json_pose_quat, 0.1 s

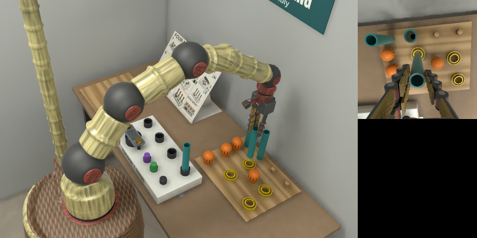R 739 194 988, 0 0 -100, 17 -98 0, 28. Base. Camera 27 -809 2144, 25 68 -69, 95 -31 4
{"arm": {"position": [0.739, 0.194, 0.988], "rotation": [0.001, 0.996, 0.087, -0.001], "gripper": 0.028}, "base": [0.000, 0.000, 0.000]}

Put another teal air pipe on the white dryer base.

{"arm": {"position": [0.689, 0.226, 0.998], "rotation": [0.000, 0.996, 0.087, -0.006], "gripper": 0.025}}
